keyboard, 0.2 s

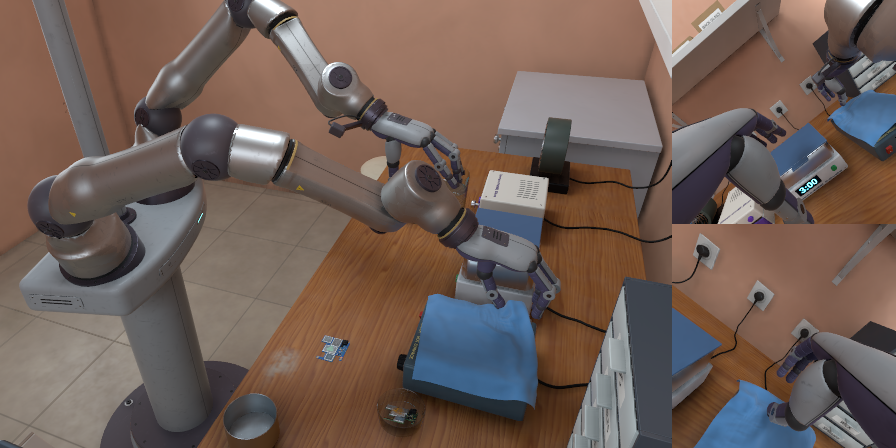R 269 565 630, 25 96 -10, 91 -27 -32, 40, tips 17 23 137, 25 79 138, 6 80 138, -14 80 134. L 153 494 889, 31 94 -15, -84 35 41, 106, tips 16 12 136, 28 -115 137, 5 -115 138, -18 -116 134. Camera 1455, -2 55 84, 100 3 0

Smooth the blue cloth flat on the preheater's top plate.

R> d17 f17 w6 l1 x1
